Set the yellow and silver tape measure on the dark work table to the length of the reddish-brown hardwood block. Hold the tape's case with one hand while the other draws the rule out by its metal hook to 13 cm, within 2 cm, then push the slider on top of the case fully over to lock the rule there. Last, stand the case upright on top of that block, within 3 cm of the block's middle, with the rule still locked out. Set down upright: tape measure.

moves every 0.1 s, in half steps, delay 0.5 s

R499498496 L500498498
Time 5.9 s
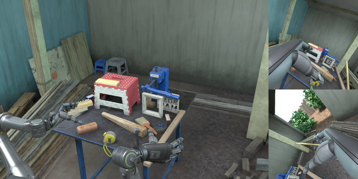C527 R529678488526517595594518471114t518487647i525624648m505625649r485625645l467623622e501745422 L417698573583539540529532410114t518513647i525376648m505376649r485375645l467377622e304702558

hold
Li501500500r500512501l500503502
R498498498 Li502500500m501500500r500549492l502526508
Li503500500m502500500r502570465l507563495
Lm503500500r503558437l509571461
Lm502500500r503526449l506544446
Ll501511459
Ll500499484
Lr500500497l501500496
Rm500498500 Ll501500498
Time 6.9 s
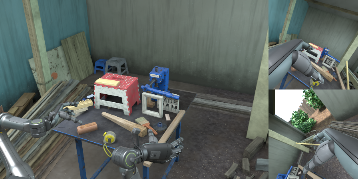C527 R529678488526517595594518471114t518487647i525624648m505625649r485625645l467623622e501745422 L417698573583539540529532410114t518513647i528376649m506376649r486440622l471428625e304702558

Ri497500500m500477498r500488501l500497501 Lr500500497l500500498
Ri495500500m500448482r500451492l502474508 Ll500500498
Ri494500499m502437454r502431465l507437495 Lr500499498l500500498
Rm503456450r503443437l509429461 Lr500499499l500499499
Ri498502499m502482466r503475446l506456446
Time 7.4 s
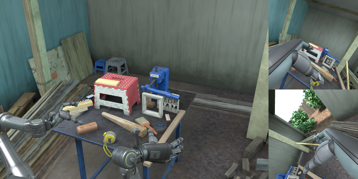C527 R528678488526517595594518471114t518487647i525624648m505625649r485625645l467623622e501745422 L417698573583539541529532410114t518513647i528376648m508376649r488453581l475455574e304702558

Rl501489459
Rm500498492l500501485
Rm500500494r500500498l500502495
R499496496l500501497 L497496496
R499492496l501500498e500496500 L497490496e502494502
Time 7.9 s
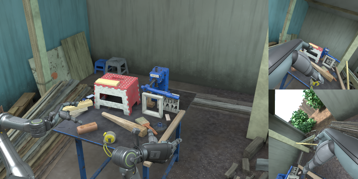C527 R528678488526517595594518471082t518487647i519620649m507554600r488549595l474547601e501745422 L417698573583539541529532410114t518513647i528376648m508376649r488452579l475454571e304702558

R499484496l501500498e500488500 L497482496e502486502
R497474496e500480502 L499474496e503476504
R498466498e500470502 L500466498e503468504
R498458498e500462502 L500458498e505460503
R500450498e500454502 L498450498e502452502
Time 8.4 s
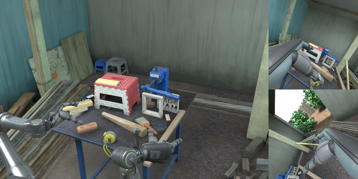C527 R529678488526517595594518471082t518487647i518621649m507552589r488548579l474547573e501745422 L417698573583539540529532410114t518513647i528376648m508376649r488452579l475453571e304702558

R499442496e500446500 L497442496e502446498
R499434496e498438500 L497434496e499440494
R497432496e498436500 L499432496e501438494
R497434496e498438500 L500434498e502438498
R497438496e500442500 L500438498e502440500
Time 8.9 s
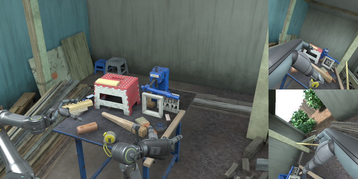C527 R529672488526517595594518471082t518487647i518621649m507552589r488548579l475547571e501740422 L417692573583539540529532410114t518513647i528376648m508376649r488452579l475453571e303698557

R500442498e500446500 L500440498e502444502
R500446498e500450502 L499444496e503446504
R499444496e500450502 L499444496e503446506
R499444496e500448502 L497444496e503444506
R499440496e500444502 L497442496e503442504
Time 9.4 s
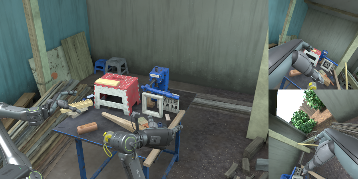C527 R528660488526517595594518471082t518487647i518621649m507552589r488548579l475547571e501728422 L417679573583539541529532410114t518513647i528376648m508376649r488452579l475453571e303686556

R497438496e500444502 L497438496e502442502
R497440496e500444502 L499440496e503442504
R497440496e500444502 L500438498e503442504
R499442496e500446502 L500442498e505442503
R500444498e500448502 L500444498e505444505
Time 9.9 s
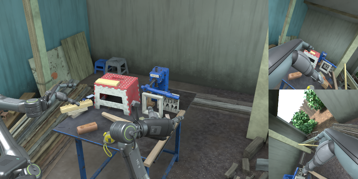C527 R529649488526517595594518471082t518487647i518621649m507552589r488548579l475547571e501717422 L417668573583539540529532410114t518513647i528376648m508376649r488452579l475453571e303675556

R500440498e500446502 L499442496e502442502
R497442496e500446502 L497440496e503444504
R497442496e500446502 L497440496e503444504
R497440496e500444502 L497438496e502442502
R499440496e500446502 L499442496e503442504
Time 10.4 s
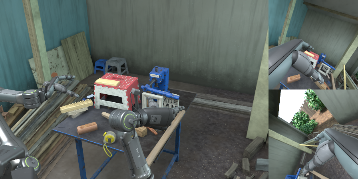C527 R529637488526517595594518471082t518487647i518621649m507552589r488548579l475547571e501705422 L417657573583539540529532410114t518513647i528376648m508376649r488452579l475453571e303663556

R500438498e500442502 L499438496e502440502
R497440496e500446502 L499442496e505442505
R497440496e500444502 L498438498e503442504
R497442496e500446502 L498442498e505444505
R499442496e500446502 L498440498e502444502
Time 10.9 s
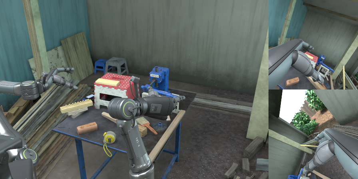C527 R529626488526517595594518471082t518487647i518621649m507552589r488548579l475547571e501694422 L417645573583539540529532410114t518513647i528376648m508376649r488452579l475453571e303652556

R499444496e500448502 L499444496e503444504
R497442496e500446502 L499442496e503444504
R497442496e500446502 L499442496e503444504
R497442496e500446502 L497442496e503444504
R497442496e500448502 L497442496e503444504
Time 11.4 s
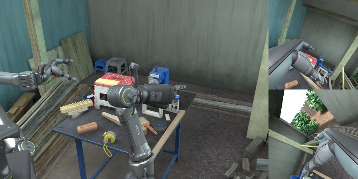C527 R529614488526517595594518471082t518487647i518621649m507552589r488548579l475547571e501682422 L417633573583539541529532410114t518513647i528376648m508376649r488452579l475453571e303640556

R499442496e500446502 L497442496e503444504
R499442496e500446502 L499440496e502442502
R499442496e500446502 L499442496e505444503
R497442496e500446502 L499442496e505444503
R497442496e500448502 L497444496e505444505
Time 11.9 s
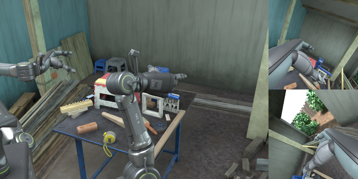C527 R529603488526517595594518471082t518487647i518621649m507552589r488548579l475547571e501671422 L417622573583539540529532410114t518513647i528376648m508376649r488452579l475453571e303629556

R497442496e500446502 L497442496e503444506
R497444496e500448502 L497442496e505444505
R497448496e500452502 L497446496e506446509
R499454496e503460504 L499454496e509450515
R499462496e500468502 L499462496e506460513
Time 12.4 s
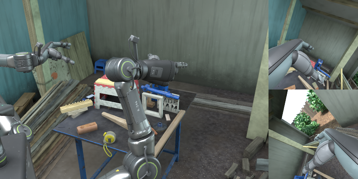C527 R529591488526517595594518471082t518487647i518621649m507552589r488548579l475547571e501660422 L417611573583539540529532410114t518513647i528376648m508376649r488452579l475453571e303617556

R499472496 L500472498e506470509
R497482496 L497480496e505482503
L497488496
hold
hold
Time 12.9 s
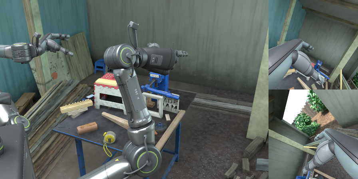C527 R529581488526517595594518471082t518487647i518621649m507552589r488548579l475547571e501649422 L417601573583539540529532410114t518513647i528376648m508376649r488452579l475453571e303607557

hold
hold
hold
hold
hold
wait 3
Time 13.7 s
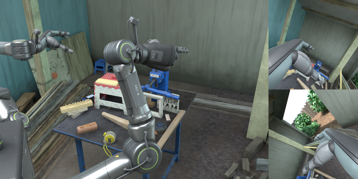C527 R528578488526517595594518471082t518487647i518621649m507552589r488548579l475547571e501646422 L417598573583539541529532410114t518513647i528376648m508376649r488452579l475453571e303603558

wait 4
R504508499498498500500t500506501i500496500 L501506506493498497500t500497501i500505501m500503500
R511518502494496501500t500510501i500493500 L505516515485496496500t500494501i500509501m500507500
R521532506488494502500t500512501i500491500 L513534530470494493500t500491501i500511500m500509500
R528542509486492500500t500511500i500493499 L522550543458490489500t500490500i500510500m500510500
R532550511482490501500t500510500i500493500 L530568554445486487500t500490500i500510500m500510500
R533558513480488501500t500510500i500491500 L535584561436482485500t500490500i500510500m500511500
R534562510478486504500t500509496i500490495 L539594560430480484500t500489500i500510500m500511500
R536568510478484504500t500510489i500490490 L543602560426480484500t500489500i500504500m500510500
R536570510480484503500t500510485i500491486 L548604555426478484500t500496500i500504500m500505500
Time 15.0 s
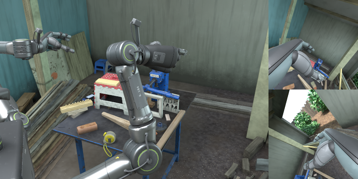C527 R530582488524521595594518472065t518499648i518611650m507552589r488548579l475547571e501647422 L418601576583541538531523408101t518505648i528388649m508384649r488452579l475453571e306604561

R534572508480484503500t500507487i501492485 L551606550427478486500t500497500i500502500m500503500
R534572506480484503500t501506490i501491490 L554606543427476486500t500498500i500502500l500500499
R531572505480482503500t501508495i501491496 L555606537427476486500t500490499i500505499m500506499r500500497l500500497e570578565
R531572505482482503500t501510497i501490499 L561608534427474486500t500499500i500500499m500501500r499500500l501500500e564582552
R529574503482482503500t501509499i501495500 L564608529429474486500i500499500m500499500r500500501e566594552
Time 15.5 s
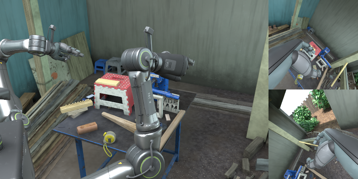C527 R537595491515535593596516479040t518516641i518595642m507552589r488548579l475547571e503652420 L427619588584547528542476412070t518488648i528400649m508400649r488452579l475453571e320613579

R529574501484482503500i501495500 L569606523428474484500e579614557
R529578501484482503500t501504500i501496500 L574606520428474484500
R527578501484480503500t501500500i500496500 L580604515428472484500
R524578500486480502500t500501500i500498500 L585600512428472482500
R522576498486480502500t500502500 L590596505430472482500
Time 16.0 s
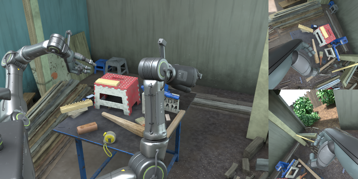C527 R544611493503547588598516488019t520529628i520580630m507552588r488548579l475547571e505659418 L439641596585550516550433444062t518483648i528404649m508404649r488452578l475453570e335630595

R522578496489480504500t500502499i501497499m500500499r500500499l500500499 L594592502430470482500
R522578496489480504500t500501500i500499500m501500500r500499500 L599590499430470482500
R519580495489478504500i500499499m501500500 L604588500432468481500
R519580495490478504500t500501500i499501500m500500501 L609584499431468479500
R517580493490478504500l500500501 L611580497433466479500
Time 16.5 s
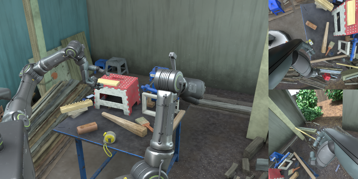C527 R549627494490557582598517499012t521534628i521576630m507552588r488548579l475547571e506667415 L456663600588546508546412494066t518486648i528403649m508402649r488452579l475453571e351653605

R515580491493480505500r500501500 L615578496433466479500
R515578491493480505500 L617576496433464479500
R512578490495480505500 L619574498435462479500
R512576490494480503500 L619572498437462478500
R510570488496482503500 L611564497444466479500
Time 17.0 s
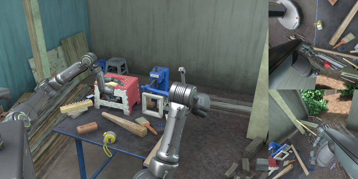C527 R553644494477563575597521512009t521536628i521575629m508552588r488547579l475547570e507674412 L477681600592538507531417546066t518486648i528403649m508402649r488452579l475453571e367678606

R506560489498484502500 L597556497452470482500
R504550489498486502500 L575540497463476486500
R503538491498490502500 L552528497474482490500
R501524494 L530512497486488492500
hold
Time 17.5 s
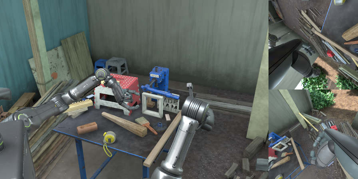C527 R556660492465565567594525525009t521537628i521575629m508552589r488548579l474547571e507682409 L501696600594530515505445584066t518486648i528403649m508402649r488452579l475453571e382701601

R497502496500498500500 L502498498500498498500
hold
L498496498
hold
R499496496 L500494498
